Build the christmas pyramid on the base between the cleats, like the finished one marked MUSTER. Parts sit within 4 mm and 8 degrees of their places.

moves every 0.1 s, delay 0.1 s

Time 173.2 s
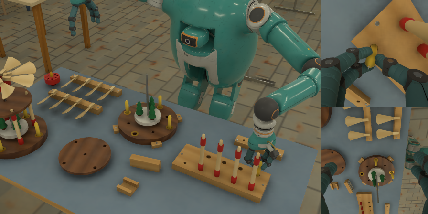C536 R424642577503600498549500587115t500433646i512565646m488565647e418611648 L577717468507600502404508473000t500508644i512489646m488493645e627658518

L500480500t500491496i500510496m500506498
L500484500t500492496i500509496m500505498
L500491500t500493497i500509497m500504499
Li500508497
Lt500494497
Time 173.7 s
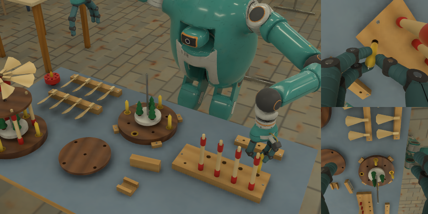C536 R424642577503600498549500587115t500433646i512565646m488565647e418611648 L577709468507600502404507473001t500508644i512489646m488492645e627655518

Li500506498m500503499
L498499501500501500500t500495498i500505498m500502499
L488494506500509500500i500506498
L476488512500520500500
L465482517499529500500t500495498
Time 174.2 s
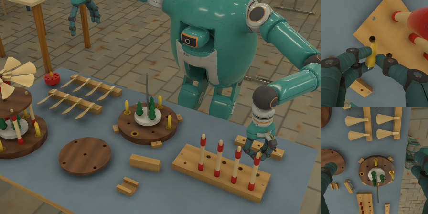C536 R424642577503600498549500587115t500433646i512565646m488565647e418611648 L573707470507600501402507483002t500509644i512488646m488492646e627655517

L459479521499533499500
L455480524499532499500
L453483524499528500500t500496498m500502499e474491490
L453488524500521500500e472485490
L452492525500515500500e467489491
